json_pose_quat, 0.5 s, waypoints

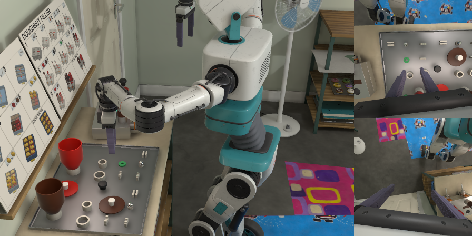R 382 -336 298, 0 0 -100, 0 100 0, 128. L 411 351 115, 0 0 -100, -41 91 0, 48. Base. Camera -351 1618 1128, 31 -79 -52, -93 -37 1
{"right": {"position": [0.382, -0.336, 0.298], "rotation": [0.000, 0.000, 1.000, 0.001], "gripper": 0.128}, "left": {"position": [0.411, 0.351, 0.115], "rotation": [0.000, 0.207, -0.978, 0.002], "gripper": 0.048}, "base": [0.000, 0.000, 0.000]}

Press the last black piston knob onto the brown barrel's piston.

{"right": {"rotation": [0.000, 0.000, 1.000, 0.000]}, "left": {"position": [0.382, 0.454, 0.058], "rotation": [0.000, 0.208, -0.978, 0.000]}}
